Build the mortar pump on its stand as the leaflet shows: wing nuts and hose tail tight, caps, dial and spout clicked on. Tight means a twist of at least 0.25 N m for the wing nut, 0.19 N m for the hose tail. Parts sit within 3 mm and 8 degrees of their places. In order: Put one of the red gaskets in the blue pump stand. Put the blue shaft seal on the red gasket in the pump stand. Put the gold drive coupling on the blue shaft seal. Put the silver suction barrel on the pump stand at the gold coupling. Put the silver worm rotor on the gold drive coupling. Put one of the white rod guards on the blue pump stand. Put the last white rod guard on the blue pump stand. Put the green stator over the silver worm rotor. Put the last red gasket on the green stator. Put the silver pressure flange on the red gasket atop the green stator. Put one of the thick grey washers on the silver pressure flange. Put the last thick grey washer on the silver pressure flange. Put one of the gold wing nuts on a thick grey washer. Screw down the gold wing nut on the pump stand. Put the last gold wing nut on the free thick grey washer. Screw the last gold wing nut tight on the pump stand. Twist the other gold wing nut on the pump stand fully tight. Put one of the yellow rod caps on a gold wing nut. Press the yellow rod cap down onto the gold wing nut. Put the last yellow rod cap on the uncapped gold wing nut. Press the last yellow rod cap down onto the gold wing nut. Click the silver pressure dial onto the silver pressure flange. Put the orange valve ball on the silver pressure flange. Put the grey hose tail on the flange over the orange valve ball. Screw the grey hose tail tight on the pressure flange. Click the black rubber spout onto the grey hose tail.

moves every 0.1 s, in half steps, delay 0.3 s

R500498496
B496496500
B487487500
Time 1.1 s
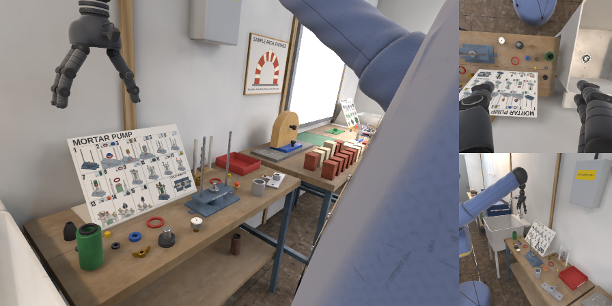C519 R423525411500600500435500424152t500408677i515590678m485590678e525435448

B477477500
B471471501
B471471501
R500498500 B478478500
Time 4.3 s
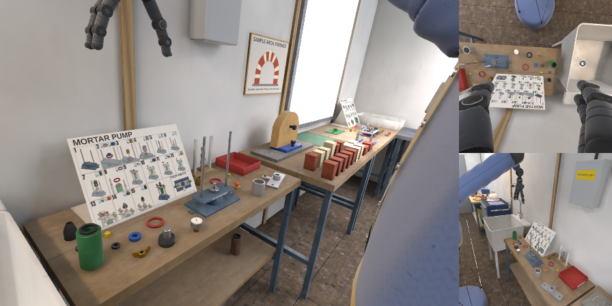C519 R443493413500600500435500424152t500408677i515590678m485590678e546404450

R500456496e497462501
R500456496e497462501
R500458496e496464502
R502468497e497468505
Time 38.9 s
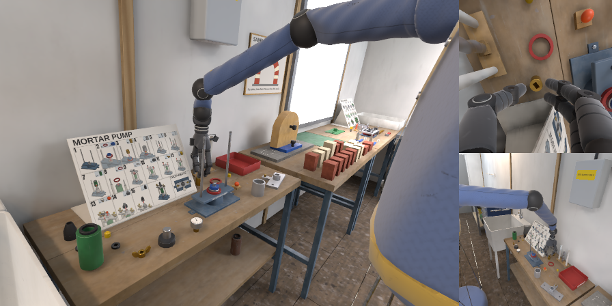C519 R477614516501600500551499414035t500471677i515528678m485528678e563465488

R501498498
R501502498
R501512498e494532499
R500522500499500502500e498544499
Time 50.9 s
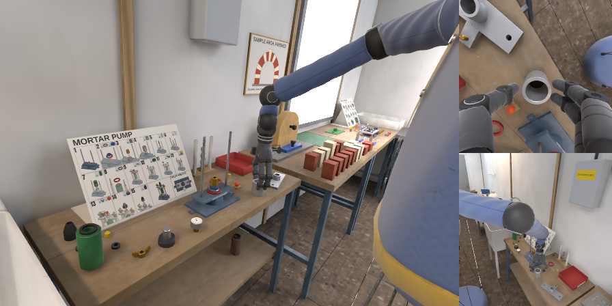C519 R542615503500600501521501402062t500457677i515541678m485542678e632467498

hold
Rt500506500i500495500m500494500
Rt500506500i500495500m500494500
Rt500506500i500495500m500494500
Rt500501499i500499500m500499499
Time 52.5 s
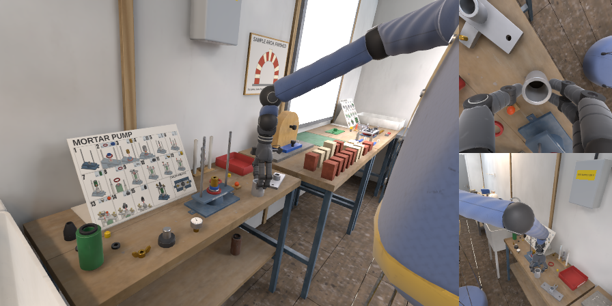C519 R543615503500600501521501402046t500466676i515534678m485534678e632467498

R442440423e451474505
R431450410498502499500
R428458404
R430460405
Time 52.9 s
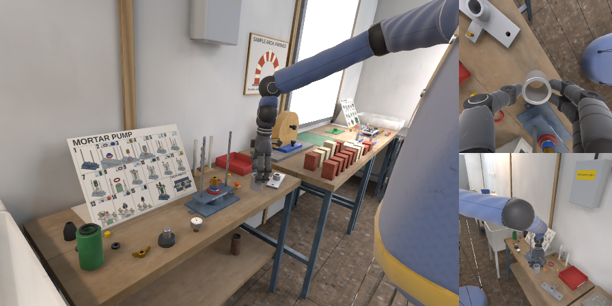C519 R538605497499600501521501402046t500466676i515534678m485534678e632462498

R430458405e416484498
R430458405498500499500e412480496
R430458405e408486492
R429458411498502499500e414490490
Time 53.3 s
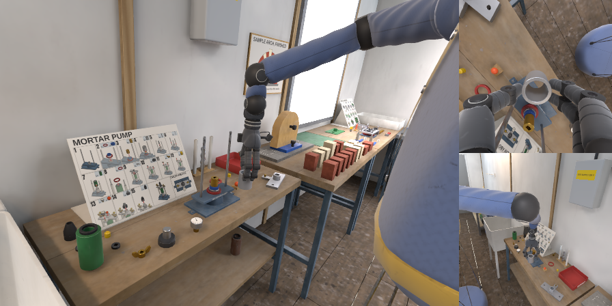C519 R523595478499600501520501402046t500466676i515534678m485534678e617460499

R430462453e426488488
R435470505e452490491
R454482552e486494497
R474492582e504498500
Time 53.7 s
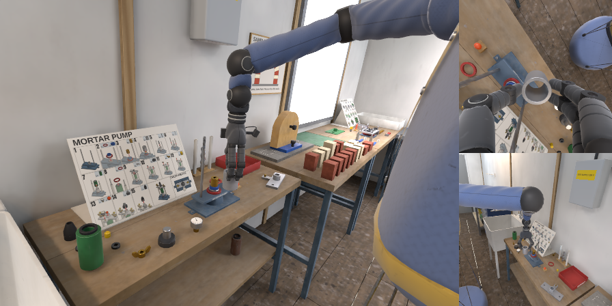C519 R508587458500600500519500402046t500466676i515534678m485534678e597456497

R485500588e512502502
R484510576e502508501
R491530543e497522501
R495538513e489526499
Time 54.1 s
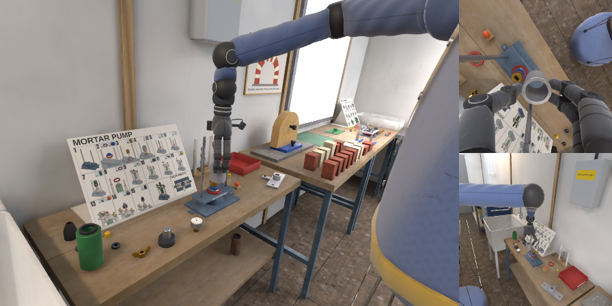C519 R497583467501600499519499402046t500466676i515534678m485534678e591454496

R502544497e493528501
R500532496
R502516497
R502504497
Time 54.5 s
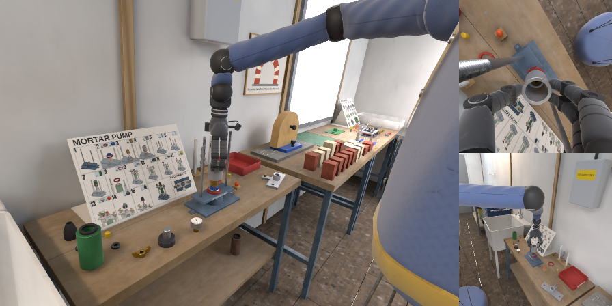C519 R495590478501600499519499402046t500466676i515534678m485534678e590457496

hold
hold
hold
R500496496501500503500
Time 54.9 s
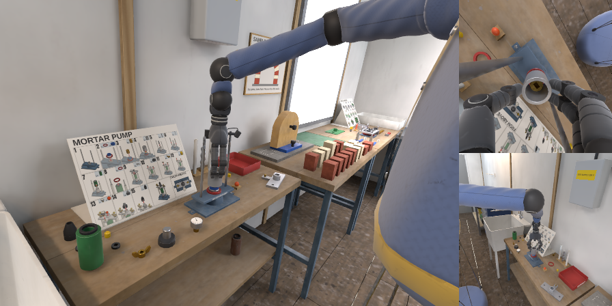C519 R495595478500600500519500402046t500466676i515534678m485534678e589459496

R500498496500500504500
R501502498
R501504498
R499506497
R499508497
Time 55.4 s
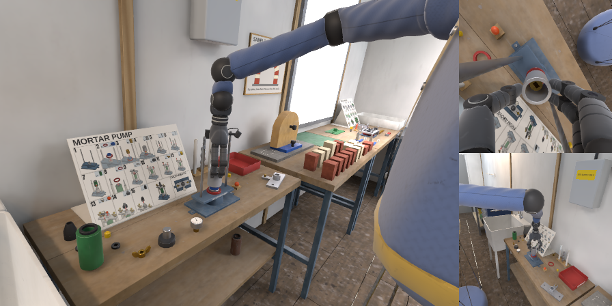C519 R495595478498600500519500402046t500466676i515534678m485534678e591460496

R502508497
R502506497
R501504498
R499506497
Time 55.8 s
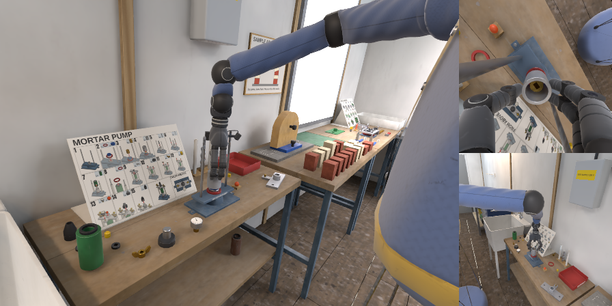C519 R495597478498600499519500402046t500466676i515534678m485534678e590461496

R499506497
R499506497
R499506497
hold
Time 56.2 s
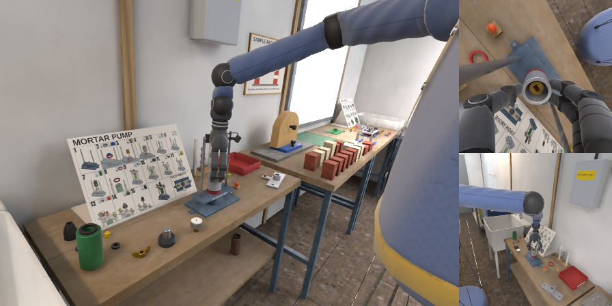C519 R495599478498600499519500402046t500466676i515534678m485534678e590462496

R501496498
hold
hold
hold
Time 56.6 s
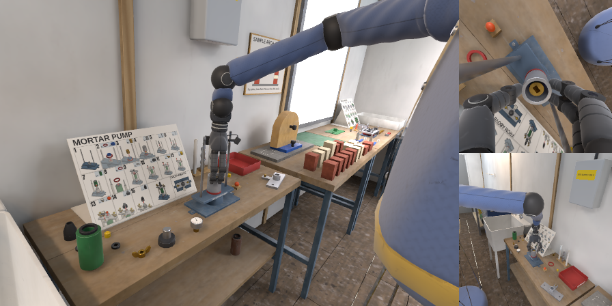C519 R495601478498600499519500402046t500466676i515534678m485534678e590463496

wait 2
Rt500510498i500492498m500492498
Rt500503500i500498500m500498500
Rt500499500i500501500m500501500
Rt500498500i500502500m500502500
R500498496t500497500i500503500m500503500
Rt500496500i500504500m500504500
Rt500496500m500504500
Rt500497500
Rt500498500m500501500
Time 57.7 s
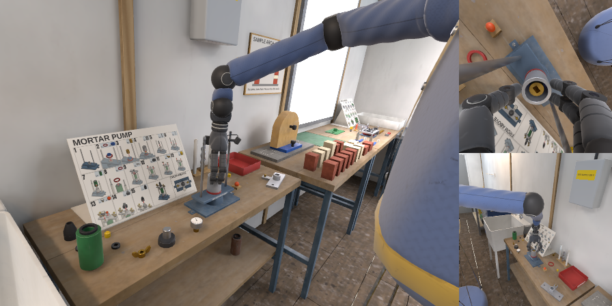C519 R495601478498600499519500402053t500462676i515537678m485537678e590463496

Ri500501500
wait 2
R501482498
R501468498
R499462497
R502468497
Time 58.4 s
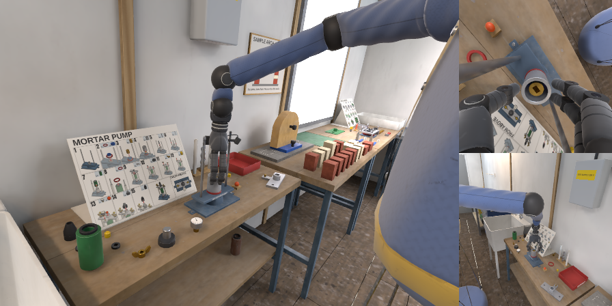C519 R495601478498600499519500402059t500459676i515540678m485540678e590463496

R501480498
hold
R499498497
hold
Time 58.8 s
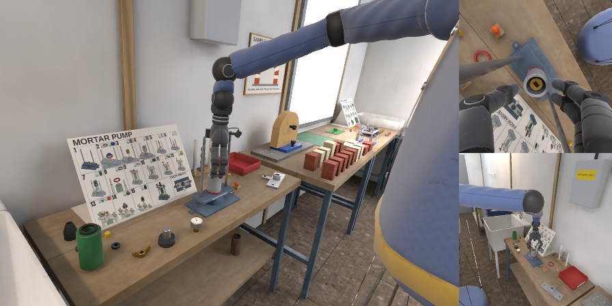C519 R495594478498600500519500402059t500459676i515540678m485540678e592460496

hold
hold
R499476502t500508500i500492500m500491500
R497456514502500501500t500512500i500488500m500488500
R488452546503496502500t500512500i500488500m500488500
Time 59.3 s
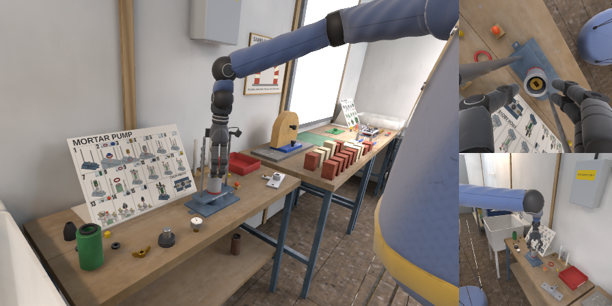C519 R495594478498600499519500402059t500459676i515540678m485540678e592460496

R481458579505494503500t500511500i500489500m500489500
R475466605506494506500t500503499i500498499m500497499e504484500
R471472617508494507500t500502500i500498500m500497500e498484499
R472476618508492507500t500502500i500498500m500497500e494494499
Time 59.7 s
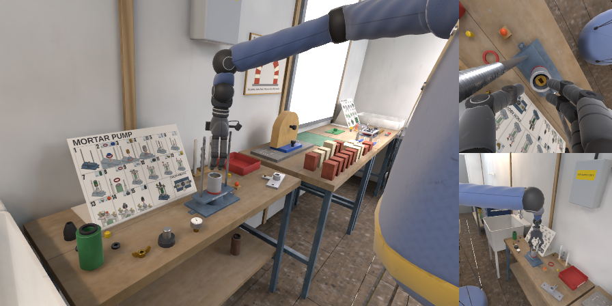C519 R494587483497600501520501402038t500469676i515530678m485530678e593456497

R471476619509492508500t500508498i500493499m500493498e488496498
R471476619509492508500t500500501i500500501m500499500e481494496
R472476618510492506500t500504499i500497499m500496499
R471480619512494507500t500498501i500501501m500502501
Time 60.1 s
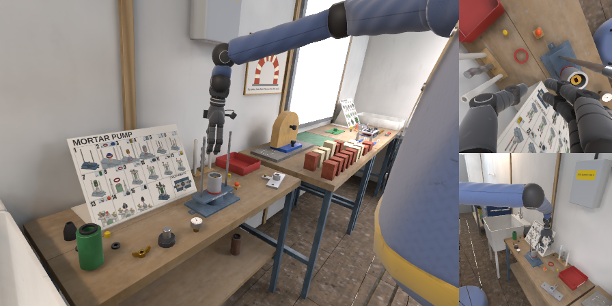C519 R488581508493600504525506403028t500474676i515525678m485524678e593453496

R471492615512494507500i500500501
R477524593509494505500i500500501
R485552567507496504500
R491558536507498504500
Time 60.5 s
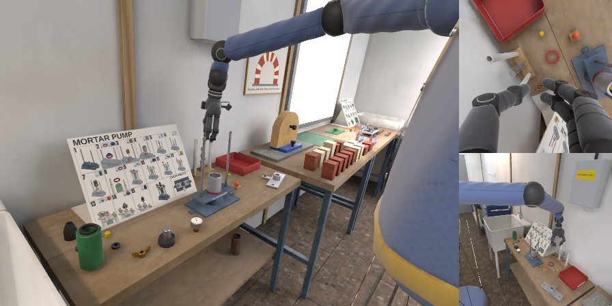C519 R482577535488599509530513405021t500478676i515522677m485520677e589452495

R498544512
R501522498
hold
hold
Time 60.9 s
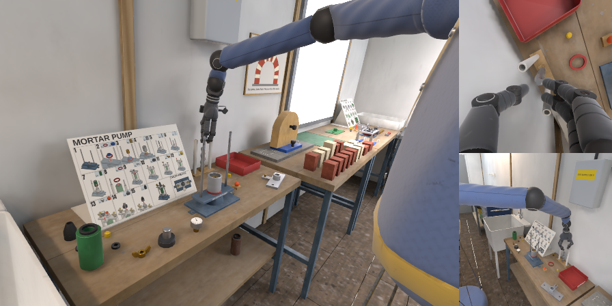C519 R478586551485598512533517407024t500476676i515522678m485522678e581459494

hold
hold
hold
hold
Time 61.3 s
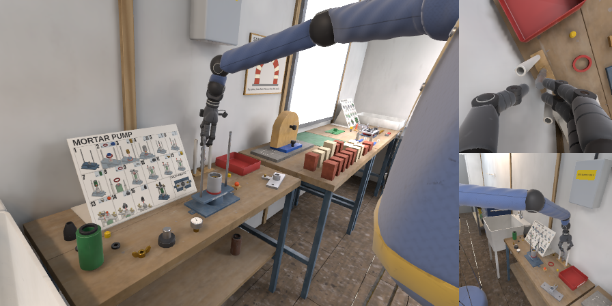C519 R478589551485598514532518407024t500476676i515522678m485522678e581461494

R500498496
hold
hold
hold
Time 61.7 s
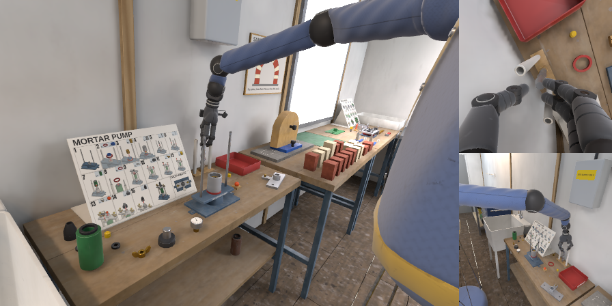C519 R478589551485598514532518407024t500476676i515522678m485522678e581461494

R499508497
R498522496499500502500
R498530495
R500528496
R500520496
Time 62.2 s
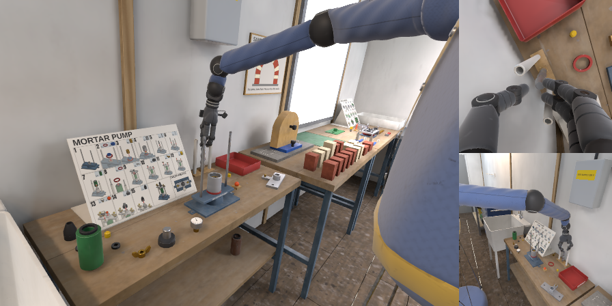C519 R478590551485598514532518407024t500476676i515522678m485522678e581462494

R501512498
R501502498
hold
hold
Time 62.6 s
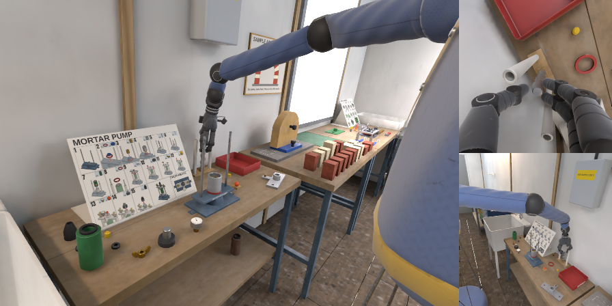C519 R477597551484598513532518407024t500476676i515522678m485522678e580466494

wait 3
R500494496
hold
hold
R501496498
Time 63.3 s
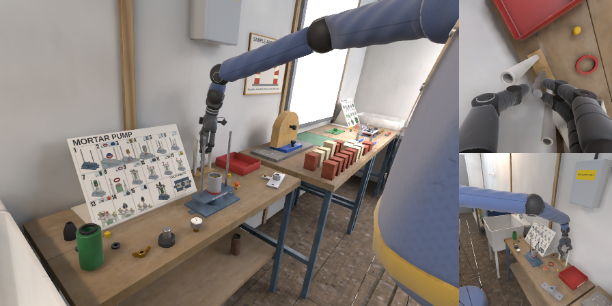C519 R477598551484598513532518407024t500476676i515522678m485522678e580466494

Rt500503500i500495500m500496500
Rt500504500i500494500m500495500
Rt500504500i500494500m500495500
Rt500504500i500498499m500495500
Rt500502499i500497499m500498499
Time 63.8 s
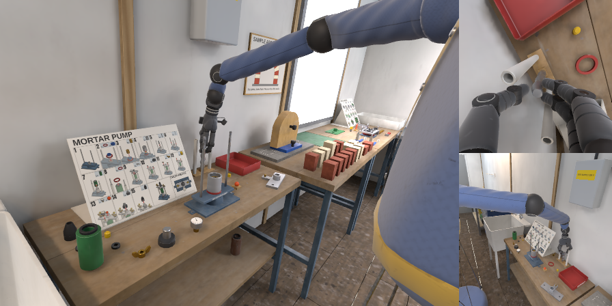C519 R477598551484598513532518407020t500478676i515520678m485521678e580466494

Rt500507497i500493497m500495498
Rt500512495i500489496m500491496
Rt500509496i500492497m500493497
Rt500509497
R499492497i500492497
R499482497t500510497i500491497
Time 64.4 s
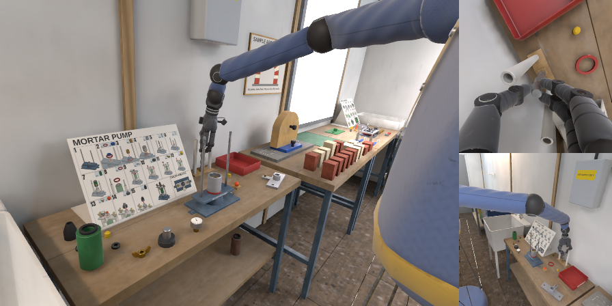C519 R477598551484598513532518407014t500480676i515517678m485517678e580466494

R502468497t500510496m500493498
R502448497t500512495i500489496m500492497
R506430494t500513495i500488496m500490497
R521418480m500490496
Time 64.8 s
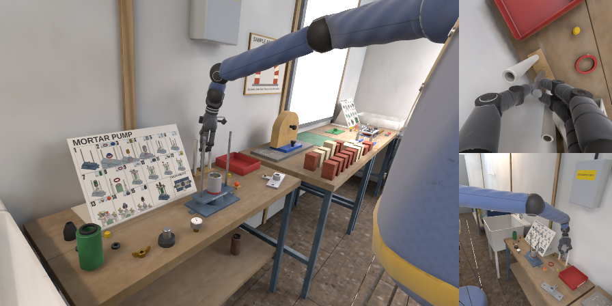C519 R477596551484598513532518407013t500481676i515517678m485517677e580466494

R538418466
R551438446e565466511
R558460427e566474510
R548464408
